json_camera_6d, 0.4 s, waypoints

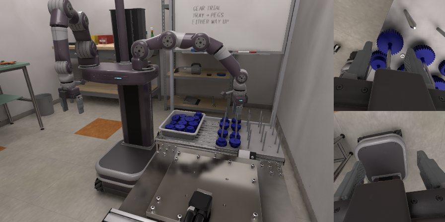R -496 -6 1054, 2 92 39, -94 -11 31, 94. L 392 22 1125, 4 90 43, -8 43 -90, 59. Base. Camera 524, -2 -92 -39
{"right": {"position": [-0.496, -0.006, 1.054], "rotation": [-0.328, 0.374, -0.867, -0.944, -0.112, 0.309], "gripper": 0.094}, "left": {"position": [0.392, 0.022, 1.125], "rotation": [0.996, 0.004, -0.090, -0.083, 0.435, -0.897], "gripper": 0.059}, "base": [0.000, 0.000, 0.000]}

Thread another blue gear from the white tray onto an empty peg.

{"right": {"position": [-0.496, -0.005, 1.054], "rotation": [-0.328, 0.374, -0.868, -0.944, -0.110, 0.310], "gripper": 0.094}, "left": {"position": [0.361, -0.033, 1.102], "rotation": [0.999, -0.034, 0.017, 0.030, 0.428, -0.903], "gripper": 0.056}, "base": [0.000, 0.000, -0.001]}
